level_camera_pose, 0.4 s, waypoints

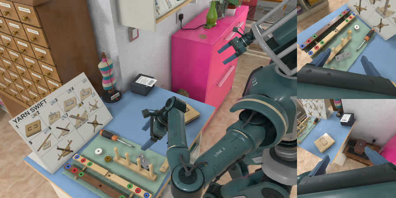R 376 672 1151, -77 64 0, 0 0 100, 110. L -59 735 636, -60 80 1, 2 0 100, 95. Base. Camera 909, -4 64 77, 100 6 0
R594668538423564500500500600110 L485684409440580501502500600095 B500500500

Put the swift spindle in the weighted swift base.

L485703409440580501502500600042
